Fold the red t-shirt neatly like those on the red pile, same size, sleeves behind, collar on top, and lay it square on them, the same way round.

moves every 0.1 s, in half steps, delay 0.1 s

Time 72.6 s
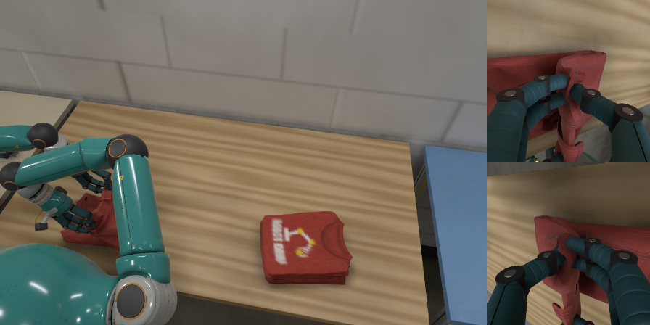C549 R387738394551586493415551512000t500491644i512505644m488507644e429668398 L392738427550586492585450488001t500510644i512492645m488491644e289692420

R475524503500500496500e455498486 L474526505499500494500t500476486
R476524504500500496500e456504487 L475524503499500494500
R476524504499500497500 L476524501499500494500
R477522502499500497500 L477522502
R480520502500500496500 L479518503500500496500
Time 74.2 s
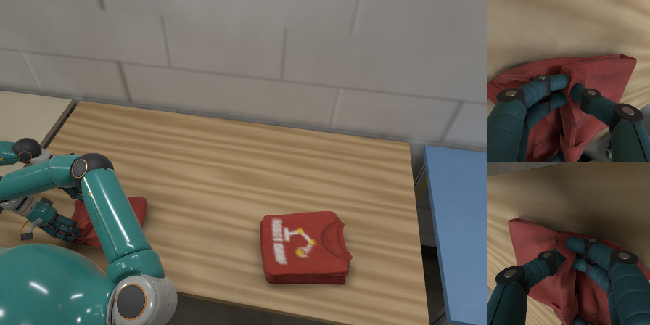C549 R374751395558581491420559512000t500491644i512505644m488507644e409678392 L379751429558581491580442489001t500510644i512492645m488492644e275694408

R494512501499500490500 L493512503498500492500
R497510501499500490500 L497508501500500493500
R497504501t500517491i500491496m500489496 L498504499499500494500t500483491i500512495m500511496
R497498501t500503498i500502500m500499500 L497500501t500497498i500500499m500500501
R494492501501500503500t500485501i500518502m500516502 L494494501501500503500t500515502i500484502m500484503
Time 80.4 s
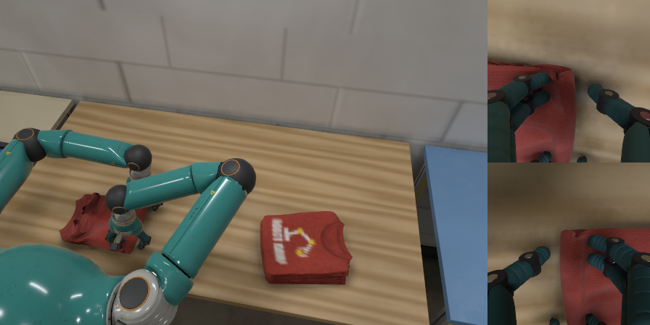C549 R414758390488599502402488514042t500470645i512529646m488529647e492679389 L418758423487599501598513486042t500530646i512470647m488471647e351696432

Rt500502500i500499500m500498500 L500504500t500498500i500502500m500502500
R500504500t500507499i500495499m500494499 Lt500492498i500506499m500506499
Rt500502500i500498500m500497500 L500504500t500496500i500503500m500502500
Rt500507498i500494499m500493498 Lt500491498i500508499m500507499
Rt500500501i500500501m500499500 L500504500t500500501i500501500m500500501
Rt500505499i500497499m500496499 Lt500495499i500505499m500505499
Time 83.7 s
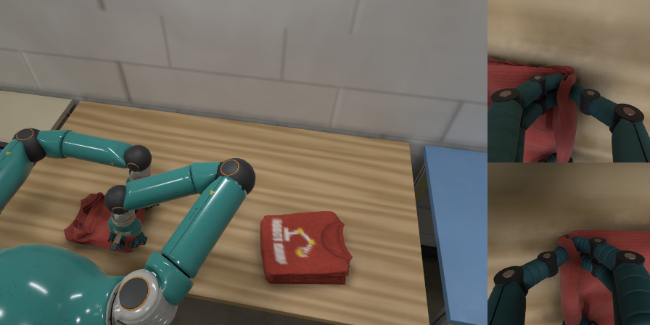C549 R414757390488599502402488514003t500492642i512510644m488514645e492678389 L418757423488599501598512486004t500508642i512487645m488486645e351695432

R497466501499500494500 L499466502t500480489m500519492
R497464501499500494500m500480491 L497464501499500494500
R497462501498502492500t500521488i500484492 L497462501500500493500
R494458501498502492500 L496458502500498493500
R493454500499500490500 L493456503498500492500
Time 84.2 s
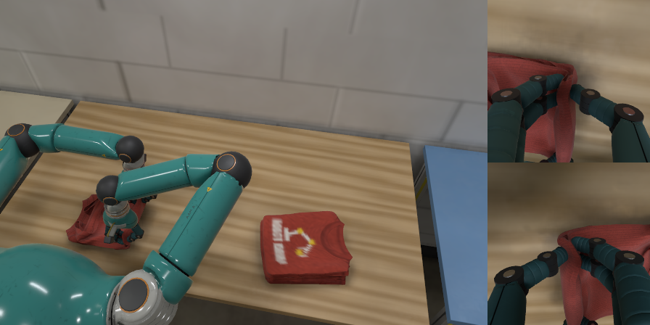C549 R413748390494600500401494514002t500492642i512510644m488513645e489672389 L418748423494600501599507486003t500508642i512488645m488487645e347691432

R493452500497500489500 L492452502497500489500
R490450501497500489500e469460500 L490450501497500489500m500519491
R489448503497500489500 L489448503499500490500
R489448503498500487500i500484493 L489448503500500488500t500479488
R489446503498500487500 L489446503498500487500
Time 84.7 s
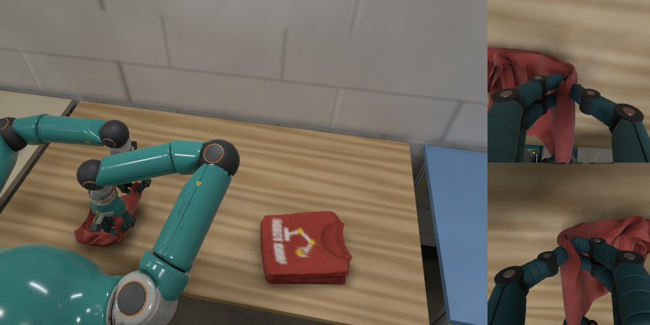C549 R411735390503600499401503514002t500492642i512510644m488513645e482662389 L416735424503600500599497486003t500508642i512488645m488487645e340686433

R489444503498500487500 L489446503496500488500
R492444502498500487500 L491444504497500489500
R493442500498500487500e468462492 L493442503498500487500
R494440501498500487500e469464490 L494442501498500487500
R494440501497498486500e469466490 L493442503498498487500
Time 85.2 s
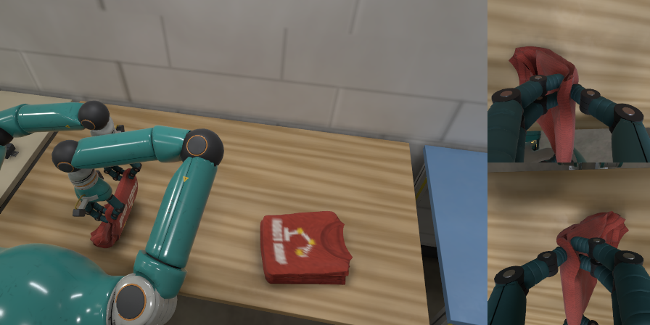C549 R409719391515599497402515514002t500492643i512509644m488513645e474653388 L414720425515599498598485486003t500508642i512488645m488487645e332680432

R496442502497498486500 L493442503497498486500
R495442504500500486500 L493442503497500486500
R496446502500500486500 L496446502498500487500
R499448502498498487500 L498446503497498489500
R502452504498496487500 L500450504497496489500
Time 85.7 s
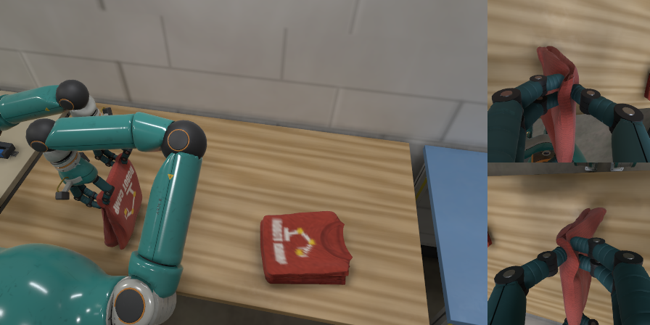C549 R408703392527596496405527513002t500492643i512509644m488512645e466645385 L412704425527596496595473487003t500508642i512488645m488487645e327676431

R506456506498496487500t500522487 L502454504500496488500
R512458507500496488500 L508456505500496488500i500518492
R517460506499496490500e495482485 L512460507497496489500
R524466508499496490500 L518464509497494489500
R527468510499496490500 L520466510499494490500
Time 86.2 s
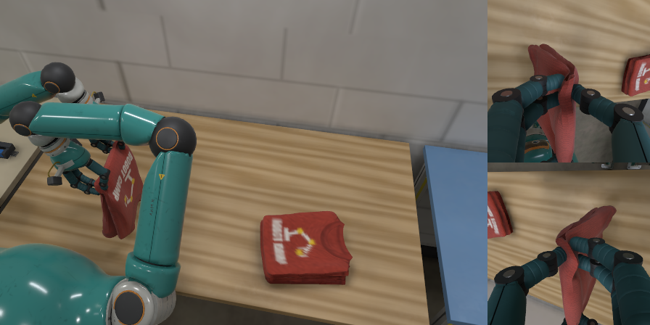C549 R411690393538592496408538508002t500492643i512509644m488512645e462640382 L414690427538593496592462492003t500509643i512488645m488488645e327671430

R527472510499496490500e505478480 L521468511501496491500
R527474510501496491500e503468469 L521472511501496491500
R524476508500496493500e503470469 L521476508501496491500
R522482507500496493500i500484493e501478475 L516480508500496493500
R513490506e501484484 L508486505
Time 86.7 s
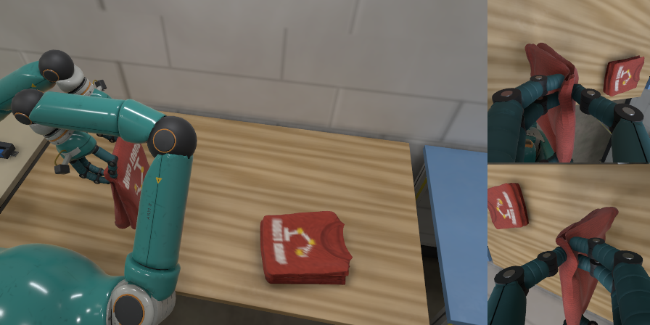C549 R418683396544590497410544505002t500492643i512509644m488512645e463635377 L420683430544590498589456495003t500509643i512488645m488488645e329669429

L503496502
hold
hold
hold
hold
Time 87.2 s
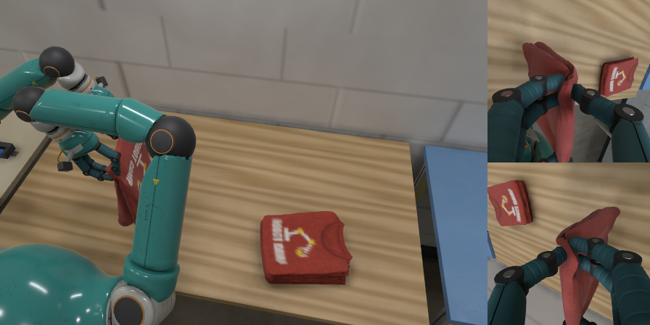C549 R420682396546589498411546504001t500491643i512508644m488512645e463633375 L421682430546589498589454496003t500509643i512488645m488488645e330668429

hold
hold
hold
hold
hold
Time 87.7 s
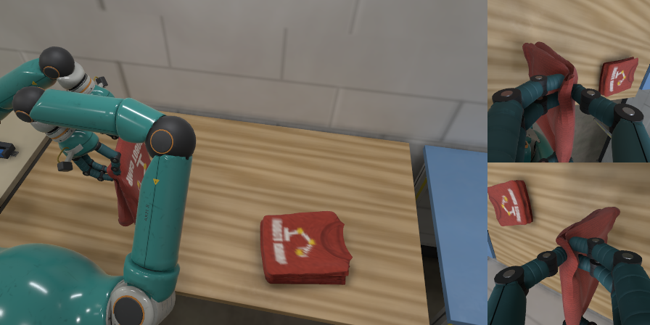C549 R419682396546589498411546504001t500491643i512508644m488512645e463633375 L421682430546589498589454496003t500509643i512488645m488488645e330669429

hold
hold
hold
R513498501 L511498502
R527496503 L524498503
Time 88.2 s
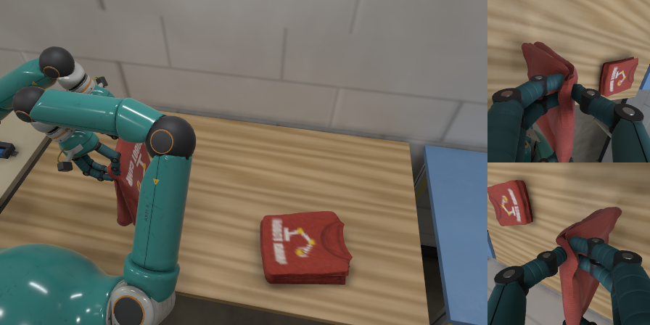C549 R419682396546589498411546504001t500491643i512508644m488512645e463633375 L421682430546589498589454496003t500509643i512488645m488488645e330669429

R536496503499498502500e532500487 L535498505499498502500
R540496504e537500483 L539496505
R546496505502498501500e539500482 L542494505502496501500
R550496507502496501500e543502480 L545494507
R554494508499496502500e544504478 L551494506500496500500
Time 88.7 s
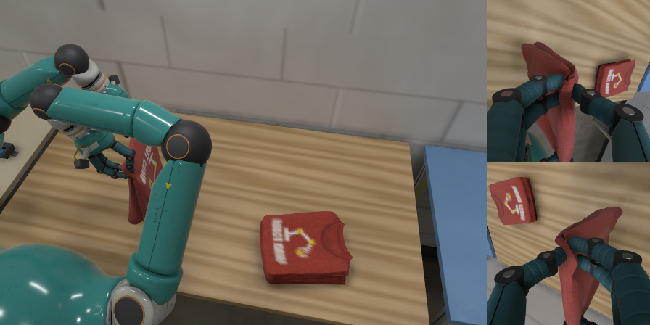C549 R429681397545589498411545503001t500491643i512508644m488512645e472633371 L430681432545589499589455498003t500509643i512488645m488488645e339667428

R557494507e544504475 L554498508499496502500
R557494507500498500500e545504474 L554494508
R557494507502496501500e544506471 L554494508502496501500
R560496506502496501500e544506471 L555494506
R560494506499496502500e541508472 L555494506502496501500
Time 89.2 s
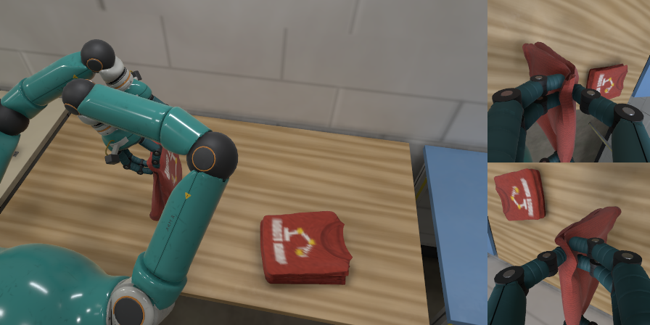C549 R444680400543590500410543500001t500491643i512508644m488512645e484634365 L444680434543590500590457500003t500509643i512488645m488488645e354663425

R554494508e536506473 L552494507
R550496507500498500500e530508474 L547496508500496500500
R546496505502498501500e528508475 L542494508500496500500
R542496505e525508478 L539496505
R537494504500498500500e521506482 L536494503500498500500
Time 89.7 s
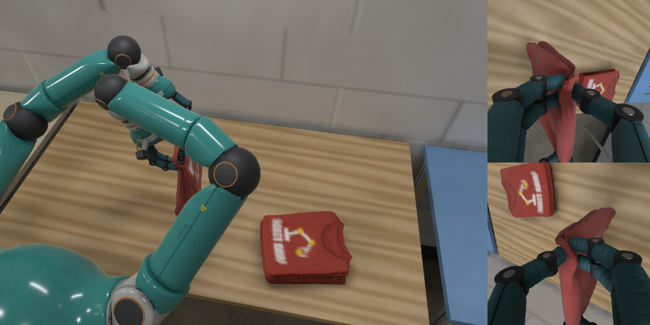C549 R459679401542591500409542497001t500492643i512508644m488512645e494637357 L458679436542591501591458503003t500509643i512488645m488488645e369660417

R530496505e517504484 L528496504
R518498502500498500500 L515498502502498501500
R504500500
hold
L499500502
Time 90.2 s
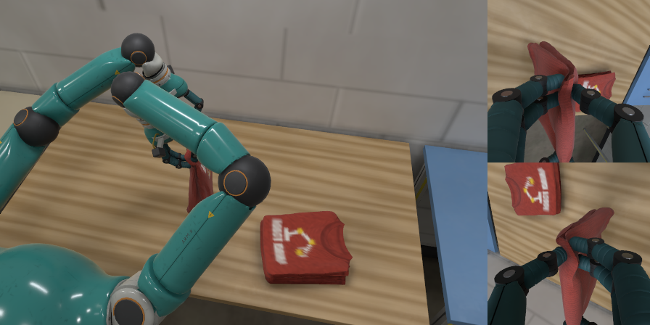C549 R465678402541591501409541496001t500492643i512508644m488512645e497638354 L464678436541591502591459504003t500509643i512488645m488488645e377658412

hold
hold
B500499500
B500497500
B500494500
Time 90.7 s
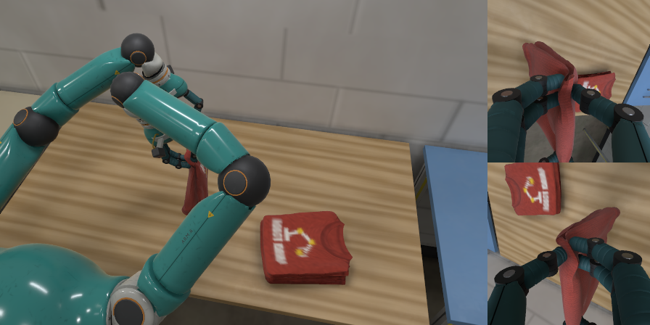C549 R465678402541591501409541496001t500492643i512508644m488512645e498638354 L464678436541591502591459504003t500509643i512488645m488488645e377658412

B500491500
B500489500
B500486500
B500483500
B500481500
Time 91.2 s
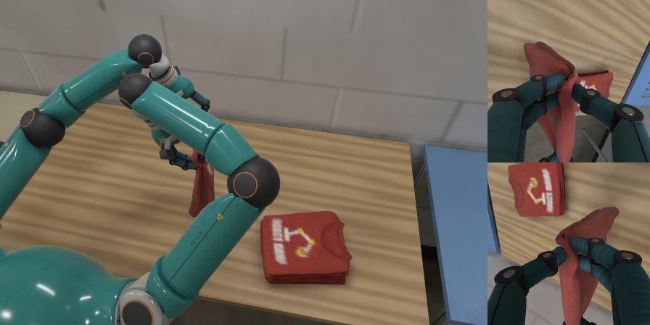C549 R470678401541591501409541496001t500492643i512508644m488512645e502638353 L469678435541591502591459504003t500509643i512488645m488488645e382658410

B500479500
B500476500
B500474501
B500472501
B500470500
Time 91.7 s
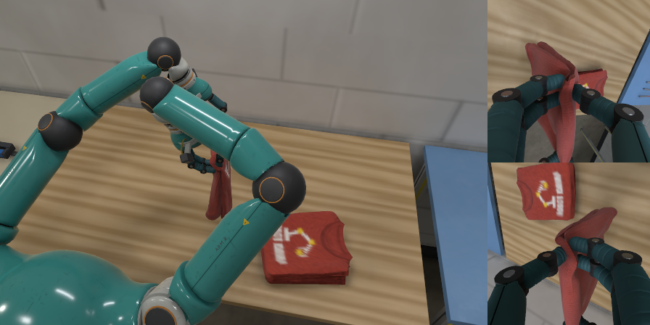C549 R482678398541591501409541496001t500492643i512508644m488512645e514638350 L480678432541591502591459504003t500509643i512488645m488488645e394658407

B500468500
B500467500
B500466500
B500464500
B500463500
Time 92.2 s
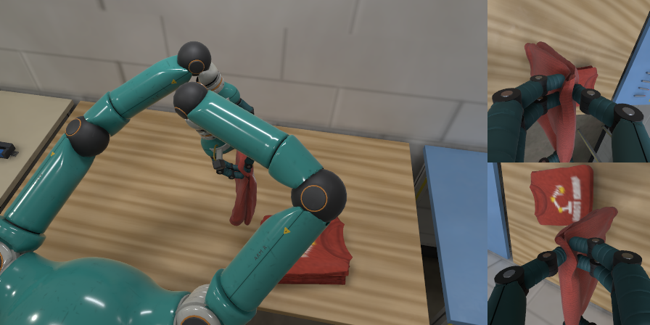C549 R501678393541591501409541496001t500492643i512508644m488512645e535638345 L499678427541591502591459504003t500509643i512488645m488488645e414658402

B500462500
B500461501
B500460501
B500461500
B500461500
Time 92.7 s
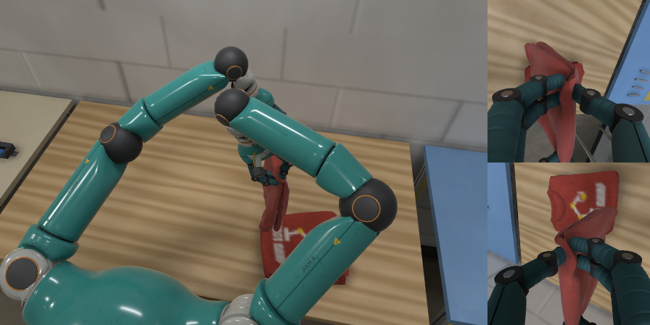C549 R521678388541591501409541496001t500492643i512508644m488512645e555638340 L520678422541591502591459504003t500509643i512488645m488488645e435658397

B500460500
B500460500
B500461500
B500462501
B500463501
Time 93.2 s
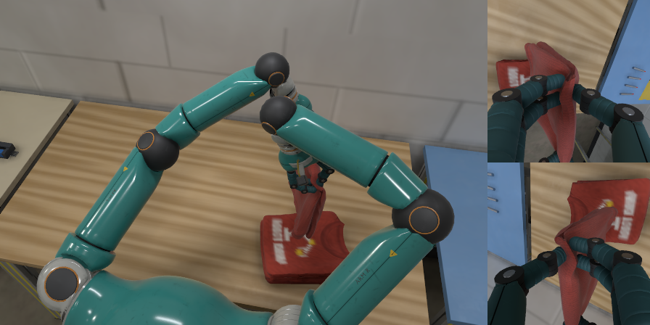C549 R540678383541591501409541496001t500492643i512508644m488512645e572638335 L539678417541591502591459504003t500509643i512488645m488488645e452658392

L499500502498500499500 B500464500
B500464500
B500466500
B500468500
B500469500
